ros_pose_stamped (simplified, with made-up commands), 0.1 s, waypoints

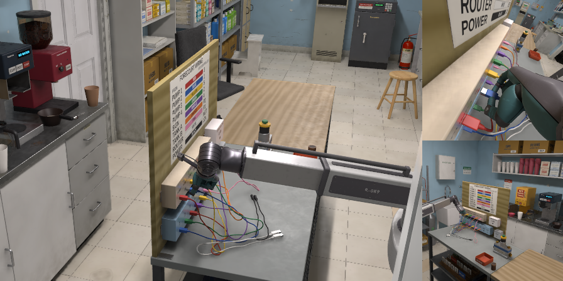R 796 76 183, 33 7 -94, -3 -100 -8, 0, tips 17 35 105, 20 59 104, 7 32 70, -8 29 63, -17 31 56. Base. Camera 354 1509 1028, 24 -89 -40, -96 -27 2
pose: {position: {x: 0.7957, y: 0.0763, z: 0.1825}, orientation: {x: -0.985, y: 0.022, z: -0.168, w: 0.039}}
gripper: {position: 0.0000}
thumb: {thumb_x: 0.0175, thumb_y: 0.0353, thumb_z: 0.1045}
index: {index_x: 0.0196, index_y: 0.0589, index_z: 0.1043}
middle: {middle_x: 0.0067, middle_y: 0.0325, middle_z: 0.0695}
ring: {ring_x: -0.0078, ring_y: 0.0289, ring_z: 0.0634}
little: {little_x: -0.0169, little_y: 0.0313, little_z: 0.0558}
base: {forward: 0.0000, left: 0.0000, turn_left: 0.000}

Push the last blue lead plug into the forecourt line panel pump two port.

pose: {position: {x: 0.7976, y: 0.0767, z: 0.1828}, orientation: {x: -0.985, y: 0.022, z: -0.167, w: 0.039}}
gripper: {position: 0.0006}
thumb: {thumb_x: 0.0196, thumb_y: 0.0444, thumb_z: 0.0995}
index: {index_x: 0.0209, index_y: 0.0493, index_z: 0.0987}
middle: {middle_x: 0.0066, middle_y: 0.0329, middle_z: 0.0695}
ring: {ring_x: -0.0083, ring_y: 0.0292, ring_z: 0.0626}
little: {little_x: -0.0166, little_y: 0.0311, little_z: 0.0566}
base: {forward: -0.0001, left: 0.0003, turn_left: 0.000}
